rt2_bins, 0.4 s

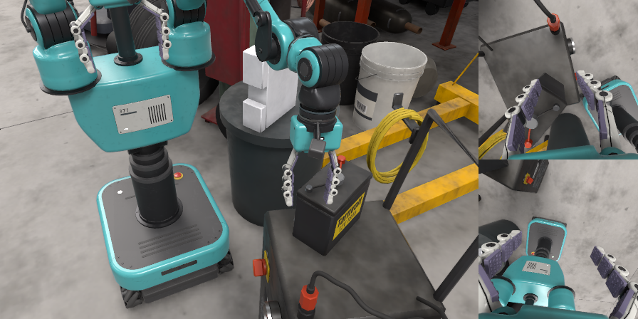R 496 -58 1135, 0 0 -100, 0 -100 0, 116. L 718 207 904, 16 -7 -98, -33 -94 1, 66. Camera 1161 -131 1445, -71 30 -64, 40 92 0

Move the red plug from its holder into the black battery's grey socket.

0 128 128 128 128 128 128 0 185 101 85 126 118 109 111
